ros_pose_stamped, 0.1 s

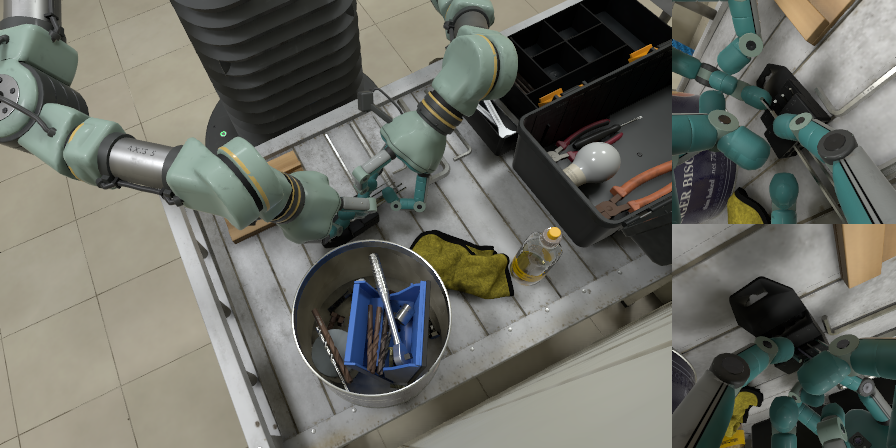R 562 -72 33, -5 43 -90, -56 73 39, 9, tips 0 0 147, 16 10 108, -16 9 108. L 550 -28 36, 10 -78 -62, -92 16 -35, 10, tips 0 0 146, 16 -10 109, -16 -9 108. Base. Camera 858 -147 643, -43 9 -90, 44 89 -12
right_pose: {position: {x: 0.5621, y: -0.0719, z: 0.0327}, orientation: {x: -0.290, y: 0.930, z: 0.221, w: 0.039}}
right_gripper: {position: 0.0091}
right_thumb: {thumb_x: 0.0000, thumb_y: -0.0004, thumb_z: 0.1467}
right_index: {index_x: 0.0162, index_y: 0.0095, index_z: 0.1080}
right_middle: {middle_x: -0.0160, middle_y: 0.0092, middle_z: 0.1082}
left_pose: {position: {x: 0.5503, y: -0.0282, z: 0.0358}, orientation: {x: 0.521, y: -0.732, z: 0.385, w: 0.209}}
left_gripper: {position: 0.0096}
left_thumb: {thumb_x: 0.0000, thumb_y: -0.0003, thumb_z: 0.1463}
left_index: {index_x: 0.0164, index_y: -0.0096, index_z: 0.1085}
left_middle: {middle_x: -0.0164, middle_y: -0.0095, middle_z: 0.1082}
base: {forward: 0.0000, left: 0.0000, turn_left: 0.000}

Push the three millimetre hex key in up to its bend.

right_pose: {position: {x: 0.5616, y: -0.0610, z: 0.0319}, orientation: {x: -0.290, y: 0.930, z: 0.221, w: 0.039}}
right_thumb: {thumb_x: 0.0000, thumb_y: 0.0001, thumb_z: 0.1465}
right_index: {index_x: 0.0163, index_y: 0.0094, index_z: 0.1085}
right_middle: {middle_x: -0.0163, middle_y: 0.0095, middle_z: 0.1086}
left_pose: {position: {x: 0.5482, y: -0.0286, z: 0.0234}, orientation: {x: 0.526, y: -0.734, z: 0.376, w: 0.210}}
left_gripper: {position: 0.0228}
left_thumb: {thumb_x: 0.0000, thumb_y: 0.0206, thumb_z: 0.1548}
left_index: {index_x: 0.0165, index_y: -0.0103, index_z: 0.1083}
left_middle: {middle_x: -0.0164, middle_y: -0.0096, middle_z: 0.1078}
base: {forward: 0.0001, left: 0.0001, turn_left: 0.000}
